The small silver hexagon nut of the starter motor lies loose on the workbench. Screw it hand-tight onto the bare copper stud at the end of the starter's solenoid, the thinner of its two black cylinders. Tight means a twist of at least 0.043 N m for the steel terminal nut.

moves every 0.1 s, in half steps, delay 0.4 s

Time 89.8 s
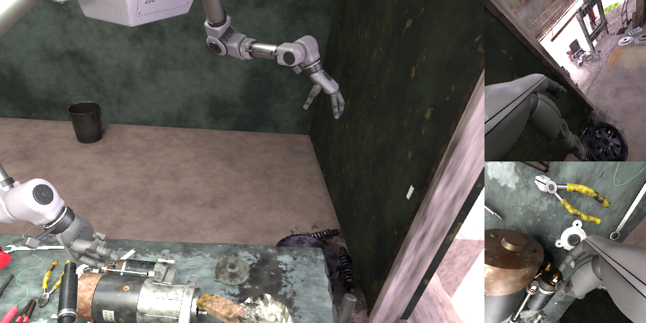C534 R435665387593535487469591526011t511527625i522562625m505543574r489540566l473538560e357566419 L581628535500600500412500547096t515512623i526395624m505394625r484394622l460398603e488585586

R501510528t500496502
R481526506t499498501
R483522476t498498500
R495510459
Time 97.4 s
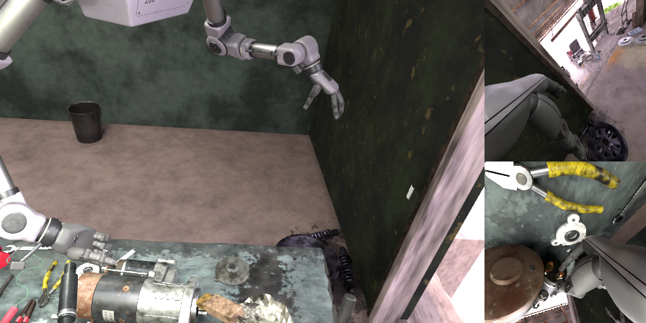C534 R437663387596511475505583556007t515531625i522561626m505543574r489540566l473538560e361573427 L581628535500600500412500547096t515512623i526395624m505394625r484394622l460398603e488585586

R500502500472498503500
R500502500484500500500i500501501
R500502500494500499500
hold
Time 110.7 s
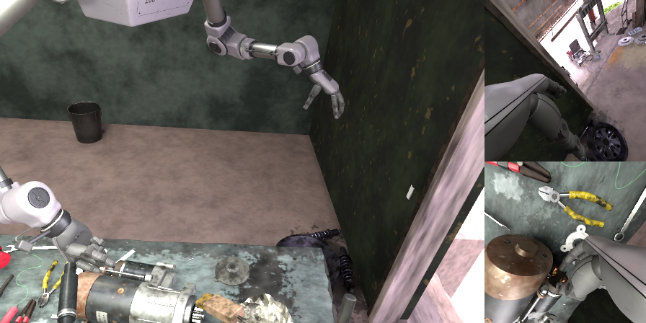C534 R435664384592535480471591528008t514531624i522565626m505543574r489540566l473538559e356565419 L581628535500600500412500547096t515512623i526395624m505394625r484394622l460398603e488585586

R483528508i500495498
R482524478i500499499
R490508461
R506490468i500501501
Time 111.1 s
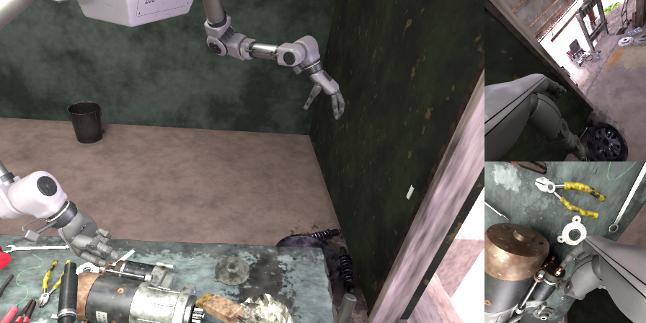C534 R437662389591535480471592528008t515530624i522564626m505543574r489540566l473538559e354564421 L581628535500600500412500547096t515512623i526395624m505394625r484394622l460398603e488585586

R519476492
R522478521t501501500i500499500
R514488534t500499500
R495510530
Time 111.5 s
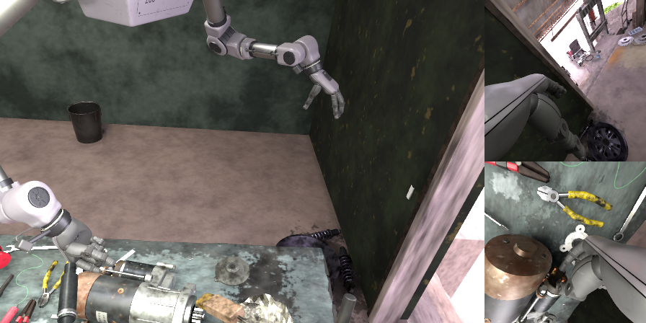C534 R435664384592535480471592528009t514528624i522563625m505543574r489540566l473538559e356565421 L581628535500600500412500547096t515512623i526395624m505394625r484394622l460398603e488585586

R481524508i500497499
R482520478i500499500
R490510461
R499496472
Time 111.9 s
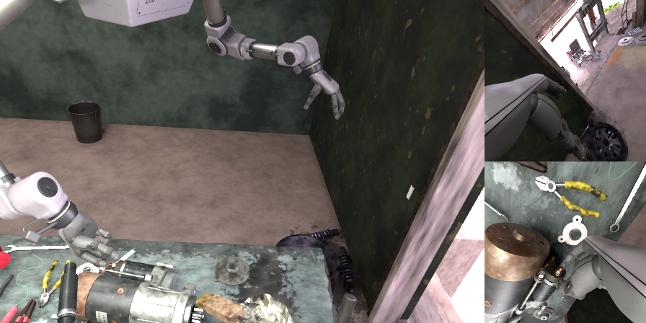C534 R437662389591535480471592528008t515530624i522564626m505543574r489540566l473538559e355564421 L581628535500600500412500547096t515512623i526395624m505394625r484394622l460398603e488585586

R507486495t502504500
R507486509t501502500
R507494511
R503500510
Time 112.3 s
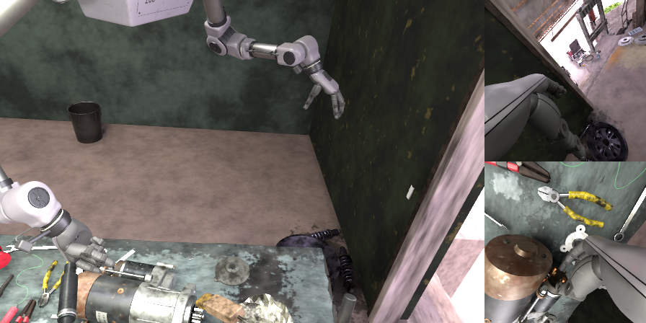C534 R434665384592535480471592528010t514528624i522563626m505543574r489540566l473538559e356565421 L581628535500600500412500547096t515512623i526395624m505394625r484394622l460398603e488585586

R501500508
hold
hold
hold
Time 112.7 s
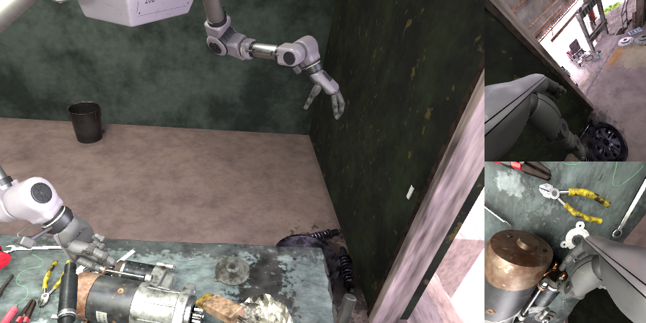C534 R436663386592535480471592528008t515530624i522563626m505543574r489540566l473538559e355564420 L581628535500600500412500547096t515512623i526395624m505394625r484394622l460398603e488585586

R498502502509506493500
R498502502518512484500
R500500502518514480500
R500500500518514480500
R500502500518514480500
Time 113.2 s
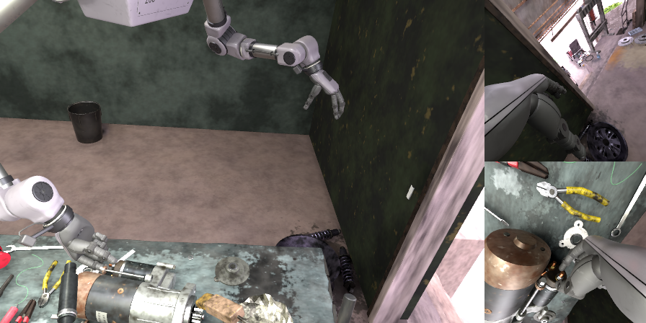C534 R436663386592535480471592528008t515530624i522563626m505543574r489540566l473538559e355564420 L581628535500600500412500547096t515512623i526395624m505394625r484394622l460398603e488585586

R502502502518514482500
R502502502518514482500
R502502502518514482500
R502502500514510483500
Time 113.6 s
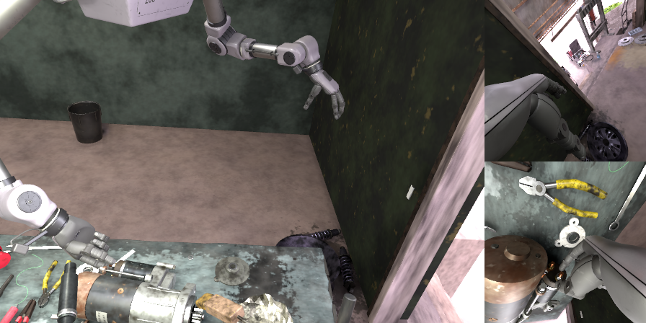C534 R435663386594524474489589545008t515530624i522563626m505543574r489540566l473538559e356568426 L581628535500600500412500547096t515512623i526395624m505394625r484394622l460398603e488585586

R502502500509508489500
R502500500507506495500
hold
R500500500500500498500
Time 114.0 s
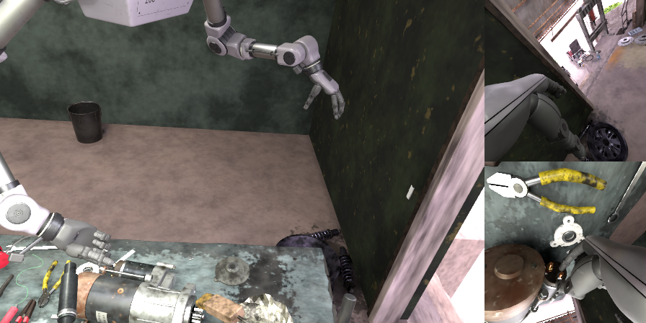C534 R436663387593515467506582557008t515530624i522563626m505543574r489540566l473538559e359571429 L581628535500600500412500547096t515512623i526395624m505394625r484394622l460398603e488585586

hold
hold
hold
Ri500498500
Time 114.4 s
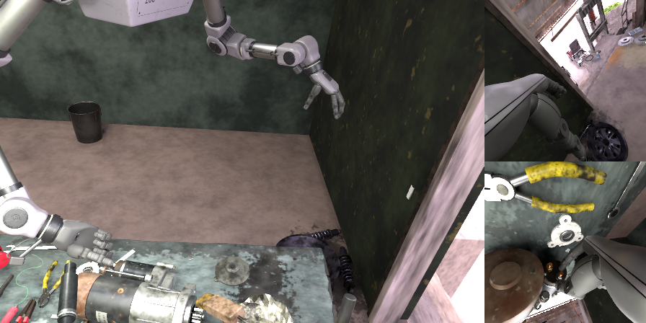C534 R436663387593513465511580560008t515530624i522563626m505543574r489540566l473538559e360572429 L581628535500600500412500547096t515512623i526395624m505394625r484394622l460398603e488585586

Rt500504500i500495500
R500500498i499495500
Rt499504500i499494500
Rt500504500i500499499
Rt500504500i500499499
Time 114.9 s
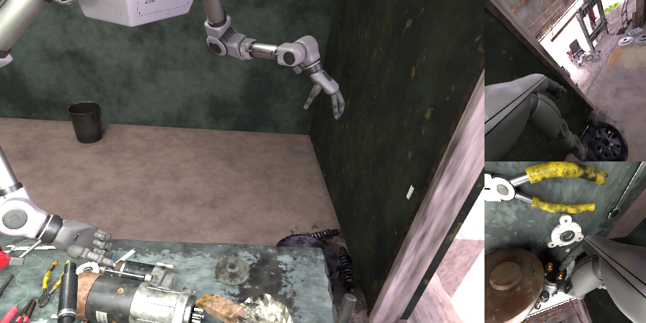C534 R436663387593512465512580560007t516531624i522562626m505543574r489540566l473538559e360572430 L581628535500600500412500547096t515512623i526395624m505394625r484394622l460398603e488585586

Rt500499500i500496499
Rt501508497i499486496m500500499r500500499l500500499
Rt502517493i498478491m500500497r500500497l500500497
Rt503524490i498473487
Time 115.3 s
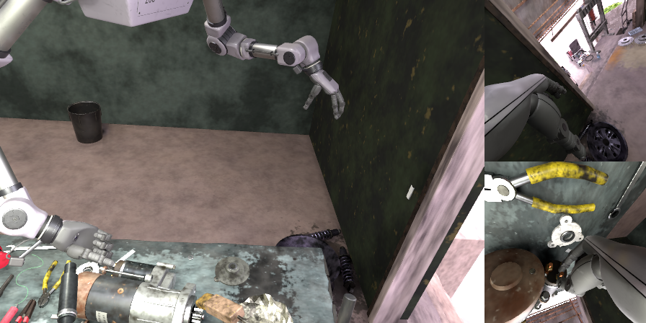C534 R436663386593512465512580560001t515536625i522559626m505543574r489540566l473538559e360572429 L581628535500600500412500547096t515512623i526395624m505394625r484394622l460398603e488585586

Rm500500497r500500497l500500498
R506498499t503520492i498478489m500500497r500500497l500500498
Rt504520491i498477488m500500497l500500498
Rt505520491m500500497r500500497l500500498
hold
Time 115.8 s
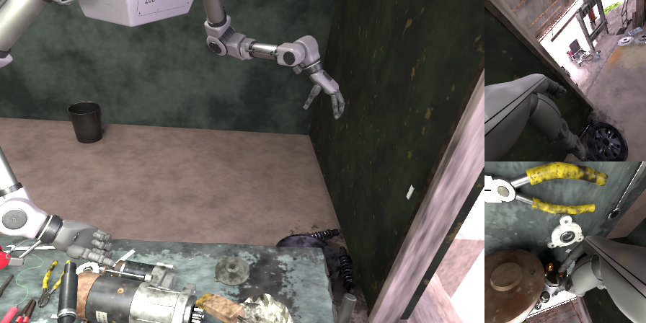C534 R435663387593513465511579560000t514539623i521554625m505543571r489540563l473538557e360572429 L580628535500600500412500547096t515512623i526395624m505394625r484394622l460398603e488585586

Rm500500497r500501497l500501498
hold
Rm500500497r500501498l500501498
hold
hold
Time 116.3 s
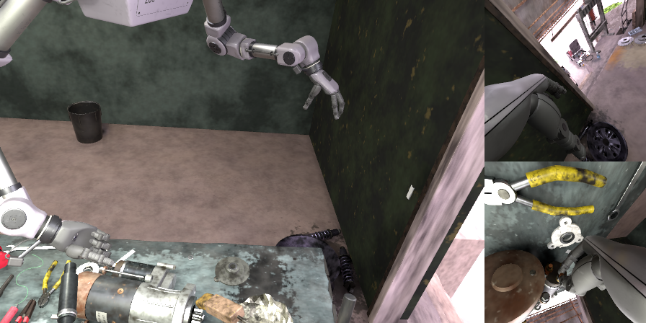C534 R436663387593513465511579560000t513540623i521554625m505543566r488541558l473538553e360572429 L581628535500600500412500547096t515512623i526395624m505394625r484394622l460398603e488585586

R504498498508500499500m500501499r500501499l500501499
R504496498516500498500
R504496498521500496500
R504496498521500494500
R504496498521498494500
R504496498519498496500
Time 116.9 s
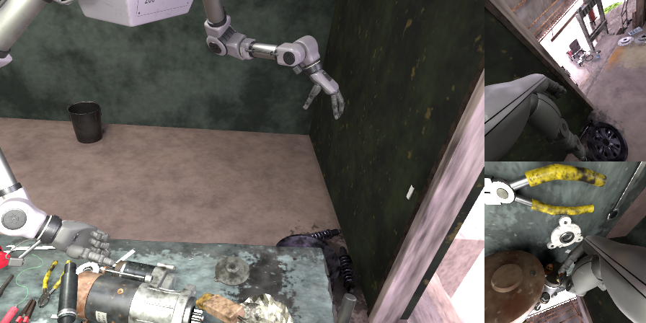C534 R436663387593514466512577563000t514540623i521554625m505544563r488542556l472539551e360572428 L581628535500600500412500547096t515512623i526395624m505394625r484394622l460398603e488585586

R504496498512500497500
hold
Rt507519492m500501500l500501500
hold
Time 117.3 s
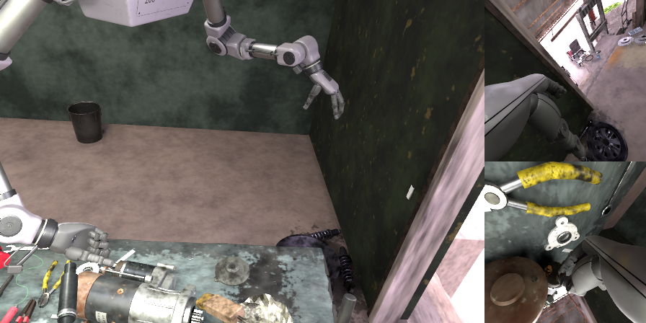C534 R436663386593516468513567573000t513540622i521554625m505544563r488543555l472540551e361573426 L581628535500600500412500547096t515512623i526395624m505394625r484394622l460398603e488585586

hold
R504498500506500499500
R504498498514500498500
R502496498519500496500
R502496500517500496500
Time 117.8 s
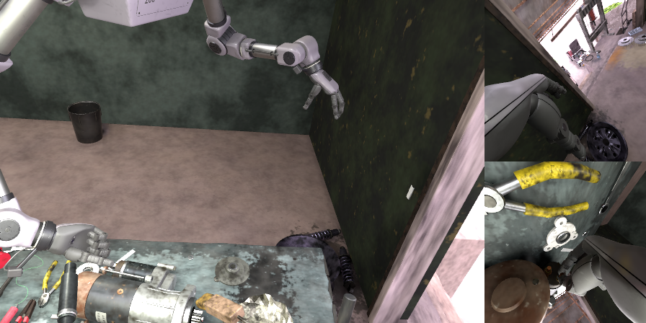C534 R436663386593517469514563576000t513540622i521554625m505545563r488543555l472541551e362574425 L581628535500600500412500547096t515512623i526395624m505394625r484394622l460398603e488585586

hold
R502498498
hold
hold
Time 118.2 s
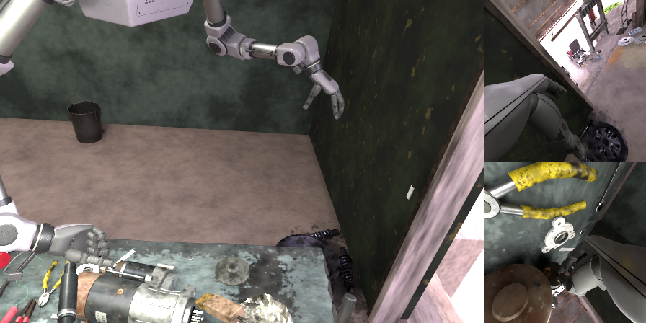C534 R436663386594519470515554583000t513540622i521554625m505545563r488543555l472541551e363574423 L581628535500600500412500547096t515512623i526395624m505394625r484394622l460398603e488585586

R502498498506500499500
R502498498514500498500
R502498498517500496500t508519492
R502498498515500496500
hold
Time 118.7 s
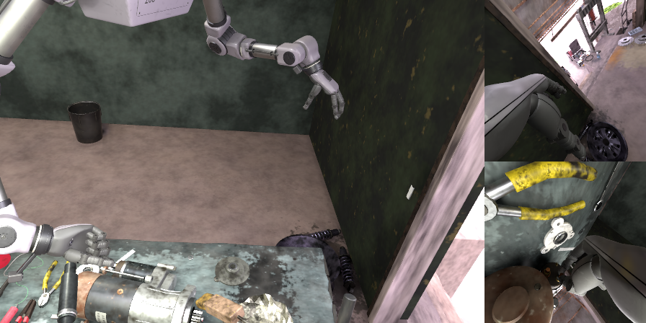C534 R436663386594519471515552584000t513540622i521554625m505545563r488543555l472541551e364575422 L581628535500600500412500547096t515512623i526395624m505394625r484394622l460398603e488585586

R502500496502500500500
hold
hold
R502500496506500499500
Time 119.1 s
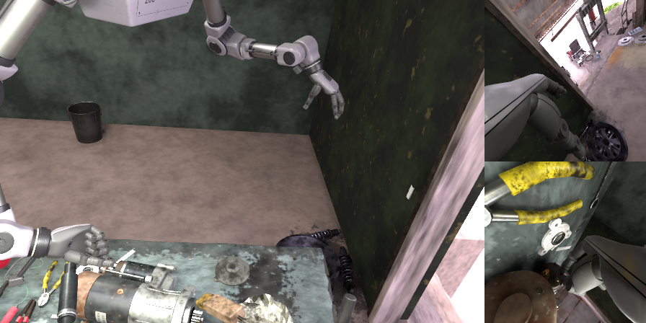C534 R436662387594520474516542589000t514540622i521552624m505545563r488543555l472541551e367577421 L581628535500600500412500547096t515512623i526395624m505394625r484394622l460398603e488585586

R502498496512500497500
R502498496514500498500
R502498496512502497500
R500500496508502499500
